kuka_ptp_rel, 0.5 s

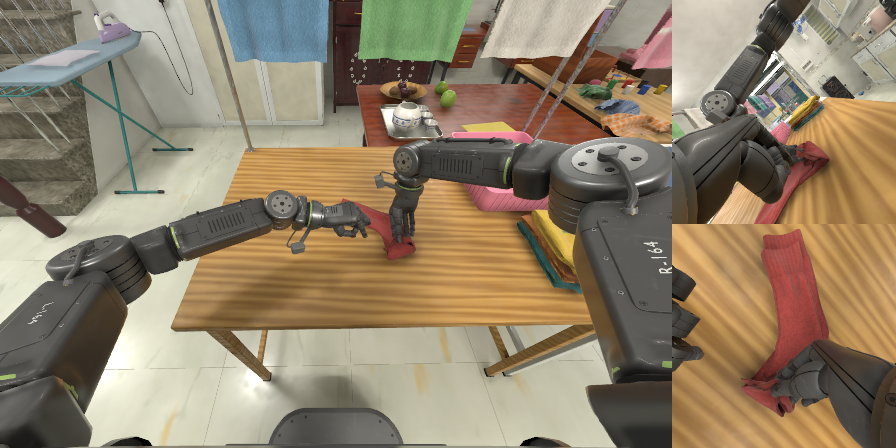R joints 96 25 -120 69 113 -76 34, 521 -159 818, -75 -4 -66, 66 4 -75, 0, tips 14 35 106, 18 46 107, 3 41 107, -11 38 102, -23 40 92. L joints 64 32 -82 91 133 -28 -70, 502 -65 855, 6 -59 -81, -8 80 -59, 0, tips 17 -37 68, 15 -41 105, 5 -37 62, -9 -34 56, -19 -32 50. Torso joints 637. Base. Head 0 48. Camera 133 0 1306, 67 0 -75, 0 -100 0

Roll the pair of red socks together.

R: PTP_REL {A1 0.51, A2 -2.37, A3 -3.19, A4 -3.50, A5 4.14, A6 -0.52, A7 -2.38}
L: PTP_REL {A1 0.52, A2 -0.72, A3 -0.60, A4 -0.35, A5 -0.30, A6 0.09, A7 0.63}
SET_torso({t1 -1.3})
